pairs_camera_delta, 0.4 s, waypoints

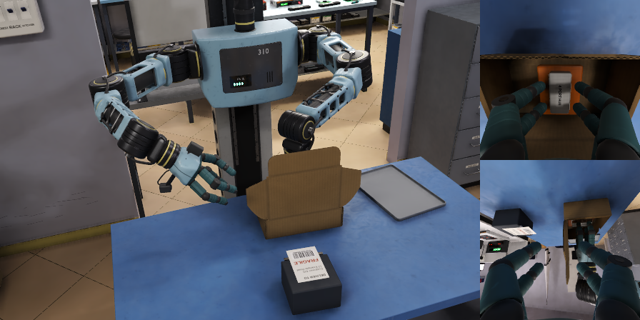R -31 57 1007, 83 46 31, -4 -50 86, 53, tips 19 -35 131, 19 35 131, -19 35 131, -19 -35 131. L 147 112 1153, 7 86 50, 98 -15 12, 41, tips 19 29 131, 19 -29 131, -19 -28 131, -19 29 131. Base. Camera 1461, -7 -86 -50

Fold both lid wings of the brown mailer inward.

R: position x=+0 y=+0 z=+0 rotation rx=+0.0 ry=+0.0 rz=+0.1 grip=+1 thumb thumb_x=+0 thumb_y=+0 thumb_z=+0 index index_x=+0 index_y=+0 index_z=+0 middle middle_x=+0 middle_y=+0 middle_z=+0 ring ring_x=+0 ring_y=+0 ring_z=+0 | L: position x=+26 y=-68 z=-28 rotation rx=-6.2 ry=+7.5 rz=+9.2 grip=+1 middle middle_x=+0 middle_y=+0 middle_z=+0
